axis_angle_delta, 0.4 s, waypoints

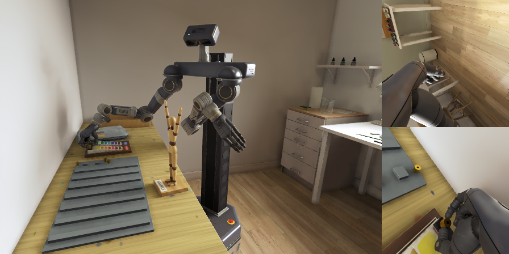R 559 -397 51, -1 0 -100, 100 -7 -1, 8, tips 18 30 106, 18 64 108, 6 43 69, -10 40 61, -21 39 55. L 199 341 186, -70 29 -65, -58 -76 29, 96, tips 15 12 123, 21 -106 124, 4 -106 125, -13 -107 122, -28 -104 102. Base. Camera 1057 882 533, -70 -66 -27, -69 72 1

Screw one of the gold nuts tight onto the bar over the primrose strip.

right position: 0.3 -0.1 0.0; rotation: 0.01 -0.01 1.00 34.3; gripper: 0.0; thumb: 0.0 1.0 -0.4; index: 0.1 -0.9 -0.5; middle: 0.0 0.0 0.3; ring: 0.0 0.1 0.4; little: 0.1 0.1 0.3
left position: 0.0 0.0 0.0; rotation: -0.95 0.24 -0.22 0.1
base: 0.0 0.0 0.0
